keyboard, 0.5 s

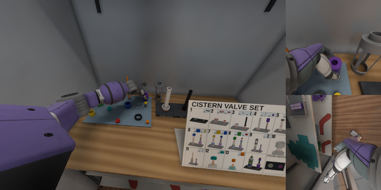R 121 660 -101, -75 13 65, 22 97 6, 96, tips 15 -12 123, 21 106 124, 4 106 125, -13 107 122. L 17 468 606, 52 85 12, 22 0 -97, 58, tips 15 -10 125, 24 -83 125, 6 -83 126, -10 -41 66. Base. Head 35 37. Camera 1337, 0 61 79, 100 0 0

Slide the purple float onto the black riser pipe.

L> f4 w1 x10 thumb 0 -5 0 index 0 4 0 middle 0 5 0
